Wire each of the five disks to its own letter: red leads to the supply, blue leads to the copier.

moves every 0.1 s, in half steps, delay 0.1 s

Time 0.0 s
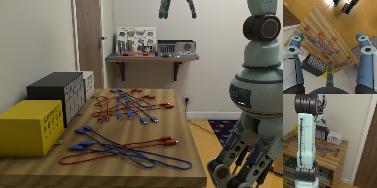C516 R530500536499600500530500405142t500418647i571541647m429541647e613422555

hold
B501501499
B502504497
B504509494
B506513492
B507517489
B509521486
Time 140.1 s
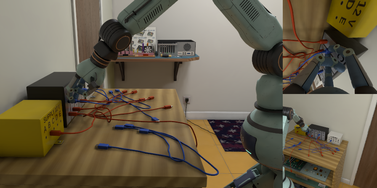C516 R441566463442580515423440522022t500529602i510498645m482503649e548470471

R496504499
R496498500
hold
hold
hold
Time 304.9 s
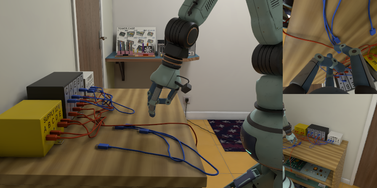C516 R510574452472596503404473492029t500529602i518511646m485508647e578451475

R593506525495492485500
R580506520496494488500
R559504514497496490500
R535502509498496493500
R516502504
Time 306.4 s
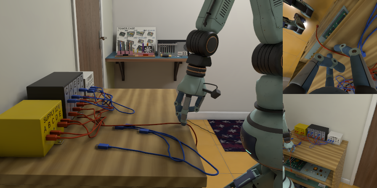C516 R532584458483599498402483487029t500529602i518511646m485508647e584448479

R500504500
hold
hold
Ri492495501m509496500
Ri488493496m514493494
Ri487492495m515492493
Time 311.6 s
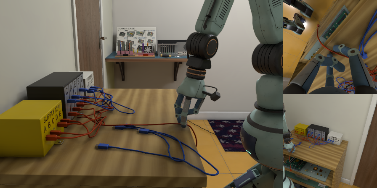C516 R532586458483598498402483487028t500529603i516510647m484509647e582449478

Rt500499498
hold
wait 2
R486500497t500500501
R472500496
R455502494t500501502
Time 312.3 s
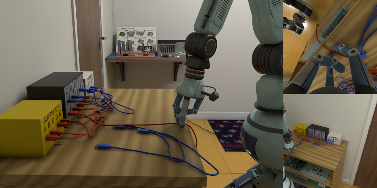C516 R530586457483598498402483487028t500528601i516510647m484509647e581449478

R446502490
R452502490
R464502493
R482500497
hold
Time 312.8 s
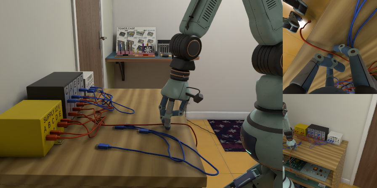C516 R518586455483599498402483487028t500529603i516510647m484509647e574452476

hold
hold
Ri492495500m508496499
Ri488493497m512493497
Ri488493496m512493496
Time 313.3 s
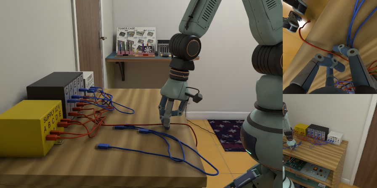C516 R518586455483598498402483487023t500529603i513508647m487508647e574452476

Ri492495496m509495496
hold
R500500500m505498498
Rt500500499
Rt500499498
hold
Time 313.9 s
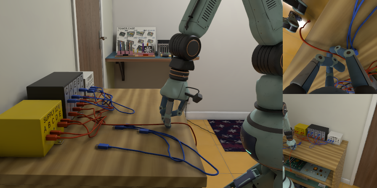C516 R518586455483598498402483487013t500529603i508503645m493503645e574452476

hold
hold
R497484501499500497500
R492468503t500501501
R488452508501500496500
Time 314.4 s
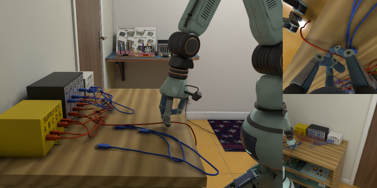C516 R518584456484599497402484487013t500528601i508503645m493502645e574452476

R484440509501500496500
R481438510500500496500
R480436514498500495500t500499499i495499498
R478438517496500494500t500499498
R476440519495500496500
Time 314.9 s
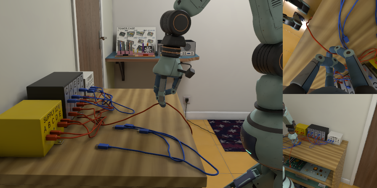C516 R513567459488599496402487487013t500528601i507502645m493502645e583449479

R476442519495500496500
R475440520495500496500t500500501
R474442522495500496500
R474444524494500493500t500500502
R472450530492500493500
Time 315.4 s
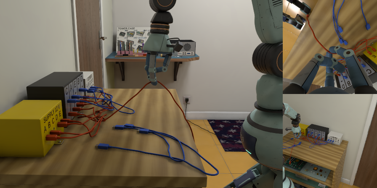C516 R506551464492599491401491487012t500528601i507502645m493502645e587447481

R467456537490500492500
R465460542489498489500
R467464543489498489500t500500498
R471470536490500492500
R479478526494500493500
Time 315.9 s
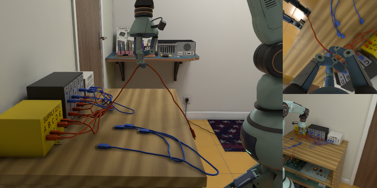C516 R498539474501598481401498487012t500528601i507502645m493502645e580450483

R489490513
hold
R500498500500500500500t500500501
hold
Rt500501502
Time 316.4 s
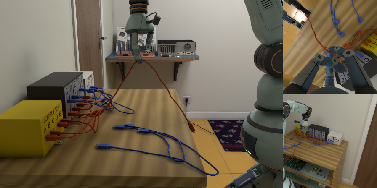C516 R496537477503598479401500487012t500528601i507502645m493502645e576451484

hold
R498500506500502500500
R492496521498506499500t500500499
R483492539496510500500t500499498
R475488555496516500500
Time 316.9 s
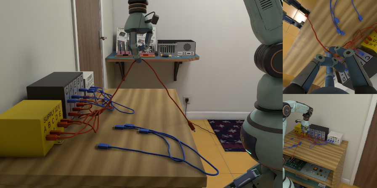C516 R494536480503598478401500490013t500529602i507502645m493502645e576451484

R472488562496518500500
R473494565494518500500
R477502566492518499500t500500501
R483514568491518501500
R486522570490516503500t500501502
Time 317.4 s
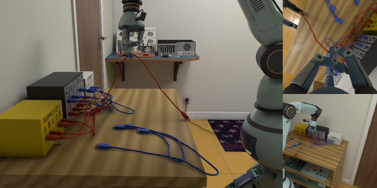C516 R487535497499596472400501506012t500528601i507502645m493502645e569455490

R487524568490516503500
R488528564491516501500
R492534561491514501500t500500499
R495542558493510502500t500499498
R497550552495504502500
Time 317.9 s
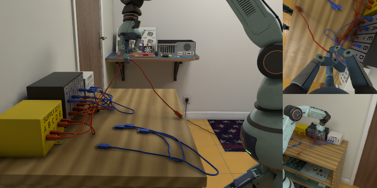C516 R484543514493593463402501520013t500529602i508502645m493502645e563460499

R497554546495500502500
R499558542
R500560539499500502500t500500501
R502562535501502503500
R503562527507502503500t500501502
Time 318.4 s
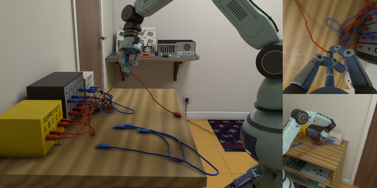C516 R483559526491591460402500521013t500528601i509503646m494503645e556467507

R506566517518502503500
R507562509523502502500
R507550505520502503500t500500498
R505536504516502502500t500499498
R503516503508502501500
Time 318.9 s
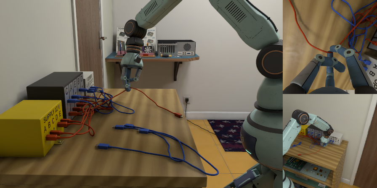C516 R484575529488596474403494522015t500529602i511503647m495504645e553469508

hold
hold
R502498501
R497494497t500501501
R488482493504500500500t500501502
R476466484509500499500
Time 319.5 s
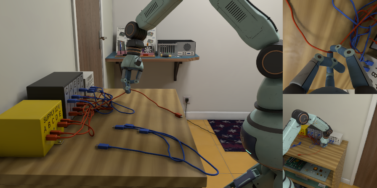C516 R484577529488596476403494523014t500528601i511503647m495503645e553469507

R462450475511500498500
R456442470511500498500t500499498
R458436471510500497500
R464442476510500497500
R477470483509500499500
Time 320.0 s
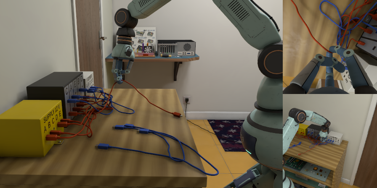C516 R474563523490598485403493522012t500528601i508502646m494502645e553467501

R490502488511500500500
R508540497513500501500t500500501
R520568503513500501500
R526576506511500500500t500501501
R525572503511500500500t500501501
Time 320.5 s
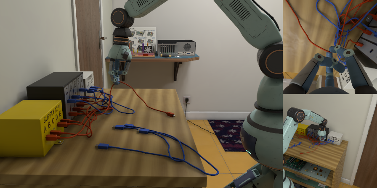C516 R473567522490599495403491522012t500528601i508502646m494502645e553467498

R518556503508500501500
R513538501506500500500t500500498
R506518500t500499498
hold
hold
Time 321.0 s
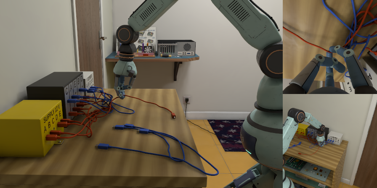C516 R478580522490599502403490521013t500528601i508502646m494502645e551469498

hold
Rt500500501
hold
Rt500501502
hold
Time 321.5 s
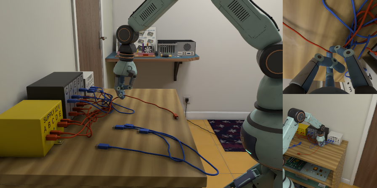C516 R478580522490599502403490521012t500528601i508502646m494502645e551469498

Ri504505501m495504502
Rt500500498i508507500m491506501
Rt500499498i508507500m491506501
Ri509506501m490506501
Rm493505501
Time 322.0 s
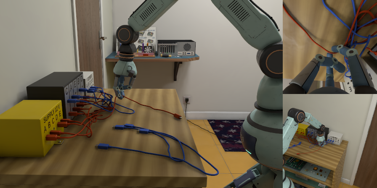C516 R478580522490599502403490521023t500528601i514507645m488507646e551469498

hold
Rt500500501
hold
Rt500501502
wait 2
R504484500
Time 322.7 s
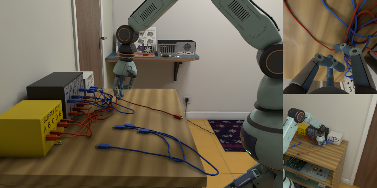C516 R478580522490599502403490521033t500529603i520511647m481511647e551469498

R510470497500498500500
R519468490500488500500
R525472484500474500500
R531480475500456500500
R537488469498442499500
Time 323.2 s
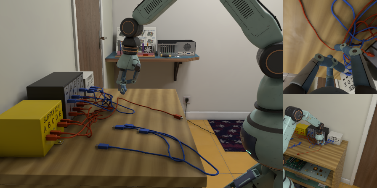C516 R482574520490599501401490507033t500529603i520511647m481511647e556464496

R541494464498438499500
R542498463500436500500
R542498463501434498500
R542498463499432497500
R540498462498434499500
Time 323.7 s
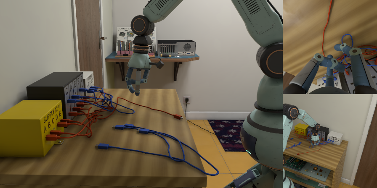C516 R494572510491600495415490449033t500529603i520511647m481511647e564458492

R540498462500434500500
R542496463500434500500
R542496463498434499500
R543498461499434497500
R540498462501434498500
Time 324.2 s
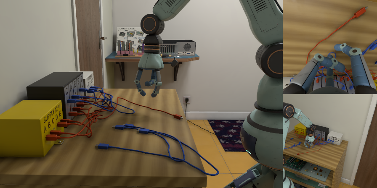C516 R506572499496599491461490408033t500529603i520511647m481511647e571454489

R540498462500434500500
R542498463498436499500
R540498462498436499500
R540498462498434499500
R543496461500434500500
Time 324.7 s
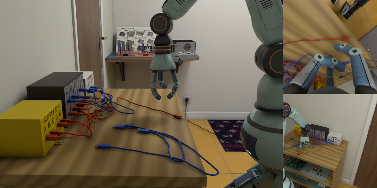C516 R517571488503599490523490403033t500529603i520511647m481511647e578450485

R540498462500436500500
R534498468499446497500
R527498474499456497500
R516498487500476500500
R506500496
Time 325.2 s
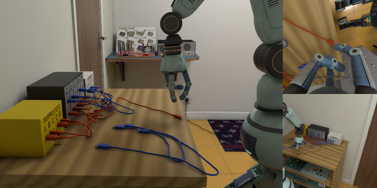C516 R527570480507599493567490426033t500529603i520511647m481511647e584448483

hold
hold
R497514501498502499500
R497532503498506499500
R495552507500508500500
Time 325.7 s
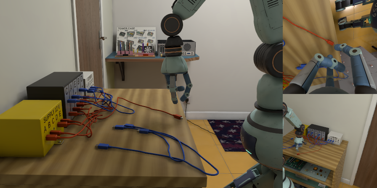C516 R527573480508599492567489426033t500529603i520511647m481511647e583448483

R495562507500508500500
R496556505500506500500
R497540501
R500520500
hold
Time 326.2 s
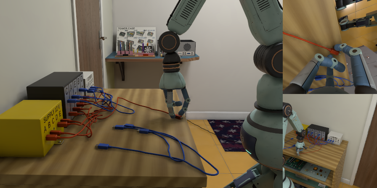C516 R526586481508599492563489423033t500529603i520511647m481511647e572453484

hold
hold
R500502500
hold
R500502500m499500500
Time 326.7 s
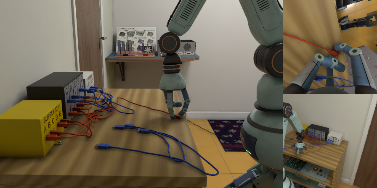C516 R526586481507599492563489423033t500529603i520511647m481511646e571453484

Ri500501500
Rm498500501
Ri500502500
Rm498500502
R500500500
R500498500i500499500m497500502
Rm496500501
Rm497501500
hold
R500500500i497498500m498502499
Ri487492496m509496501
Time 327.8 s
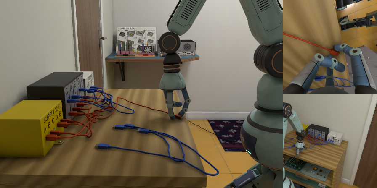C516 R526586481507599492563489423035t500529603i520512646m478511647e571453484

Ri483490491m517491492
Ri484490491m517491492
Ri484491489m517491491
Ri483495489m518493490
Ri483497489m519496490
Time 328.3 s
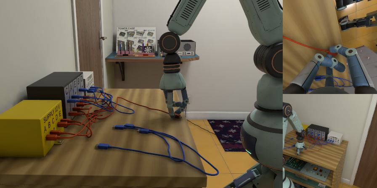C516 R526586481507599492563489423019t500529603i509500641m486505644e571453484

Ri483500490
Rt500499498
Rm517496490
hold
hold
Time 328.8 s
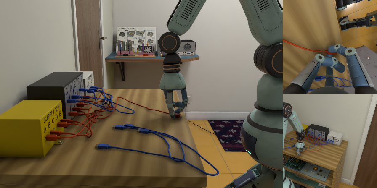C516 R526586481507599492563489423018t500528601i510498641m487505644e571453484

hold
hold
hold
Rt500501502i509505501m492505499
Ri508505499
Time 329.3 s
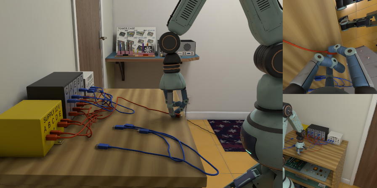C516 R526586481507599492563489423018t500528601i510498640m487506644e571453484

Rm492504498
Rt500500498i511508502m493504501
Rt500499498i506507505m499502503
Ri500506504m503500503
Ri497503504m504499503
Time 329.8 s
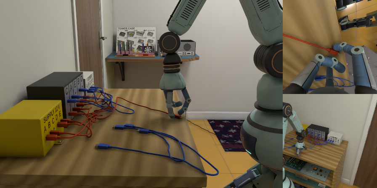C516 R526586481507599492563489423035t500528601i522508643m478512644e571453484

Ri497502503
Rt500500501
hold
Rt500501501
hold
Rt500500501
R497500501500496500500
R497500503500492500500
